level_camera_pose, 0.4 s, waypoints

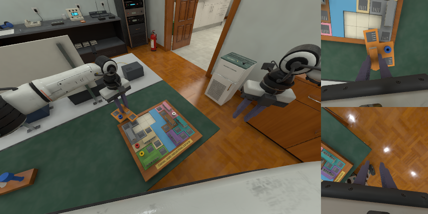R 357 395 268, 0 100 0, 92 0 -39, 34. L -205 473 375, 0 100 0, -65 0 -76, 23. Base. Camera 1342, 0 77 63, 100 0 0
R589599317500600500592500461034 L449618344500600500435500424023 B500500500

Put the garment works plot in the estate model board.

L459618339500600500403500476000
